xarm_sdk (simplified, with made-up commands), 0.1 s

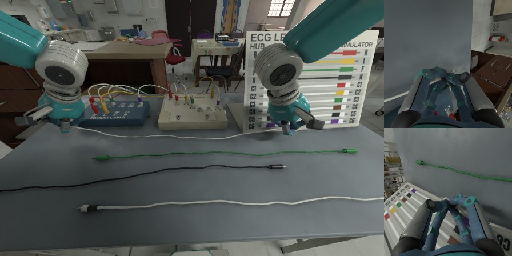R 433 -311 903, 4 -61 -79, 65 62 -44, 3, tips 0 -4 121, 13 0 121, 0 12 121, -5 0 122. L 472 371 903, 10 60 -79, -59 68 44, 1, tips 0 2 121, 12 0 122, 0 -13 122, -6 0 122. Base. Head -2 41. Camera 160 -4 1149, 75 -3 -66, -4 -100 0
right.set_servo_cartesian([433.2, -311.1, 903.0, -151.0, 25.2, 146.5])
right.set_gripper_position(20)
right.move_thumb(0.0, -4.3, 121.4)
right.move_index(13.0, 0.0, 121.2)
right.move_middle(0.0, 12.0, 121.0)
right.move_ring(-4.5, 0.0, 121.9)
left.set_servo_cartesian([472.2, 370.9, 903.2, 151.1, 25.1, -152.0])
left.set_gripper_position(8)
left.move_thumb(0.0, 2.0, 120.7)
left.move_index(12.2, 0.0, 121.7)
left.move_middle(0.0, -12.6, 121.7)
left.move_ring(-5.8, 0.0, 122.3)
base.move(0.0, 0.0, 0.0)
head.move(-2.4, 41.4)

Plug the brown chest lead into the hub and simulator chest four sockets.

right.set_servo_cartesian([433.5, -303.9, 931.9, -150.9, 25.1, 146.5])
right.set_gripper_position(0)
right.move_thumb(0.0, 14.7, 107.4)
right.move_index(-14.0, 0.0, 102.2)
right.move_middle(0.0, -14.0, 102.0)
right.move_ring(22.5, 0.0, 98.9)
left.set_servo_cartesian([472.4, 363.7, 932.4, 151.0, 25.0, -152.0])
left.set_gripper_position(0)
left.move_thumb(0.0, -16.0, 107.6)
left.move_index(-14.9, 0.0, 101.7)
left.move_middle(0.0, 14.4, 101.7)
left.move_ring(22.4, 0.0, 98.3)
head.move(-2.3, 41.3)
